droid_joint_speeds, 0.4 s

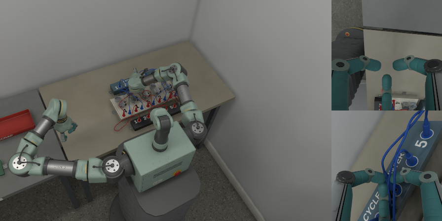R joints 98 20 -130 87 -163 86 75, 693 -238 70, 69 -44 -57, -66 -6 -75, 8, tips 0 -12 132, 11 8 133, -11 -1 131. L joints 96 66 -81 121 -125 127 47, 392 329 186, 0 0 -100, 81 58 0, 24, tips 0 20 133, 17 -10 132, -17 -10 133. Torso joints 367. Base. Camera -447 385 1540, 45 -36 -81, -49 -86 11

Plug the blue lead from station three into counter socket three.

[0.05, 0.04, 0.16, -0.05, 0.54, -0.14, -0.46, 1.00, 0.000, -0.006, 0.003, 0.010, 0.004, 0.006, -0.005, 0.004, 0.005, 0.00, 0.00, 0.00, 0.00, 0.00, 0.00, 0.00, 0.83, 0.000, 0.000, 0.000, 0.000, 0.000, 0.000, 0.000, 0.000, 0.000, 0.000, 0.000, 0.000, 0.000]
